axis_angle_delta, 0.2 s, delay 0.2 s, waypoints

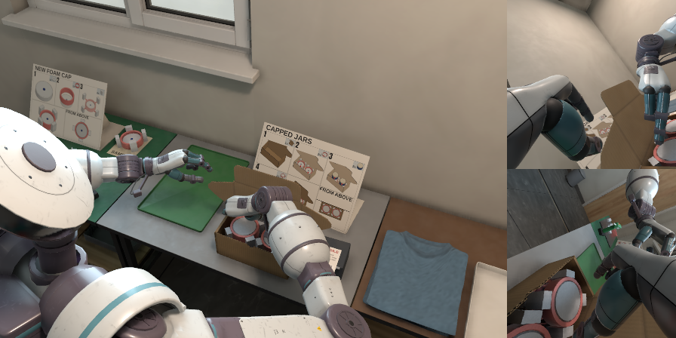R 662 88 172, 45 25 -86, -44 90 3, 71, tips 21 -4 153, 22 120 155, 8 54 92. L 659 261 265, 59 -52 -61, -46 41 -79, 19, tips 21 -31 153, 22 -85 155, 9 -55 93. Base. Camera -129 -640 1376, 56 48 -68, 63 -77 -2

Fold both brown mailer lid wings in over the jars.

right position: -0.7 -0.6 1.9; rotation: 0.17 0.98 0.09 0.2; gripper: 7.1; thumb: 0.0 0.0 0.0; index: 0.0 0.0 0.0; middle: 0.0 0.0 -0.1
left position: 0.1 0.1 -0.1; rotation: 0.47 -0.57 -0.67 6.0; gripper: 1.9; thumb: 0.0 0.0 0.0; index: 0.0 0.0 0.0; middle: 0.0 0.0 0.0
base: 0.0 0.0 0.0
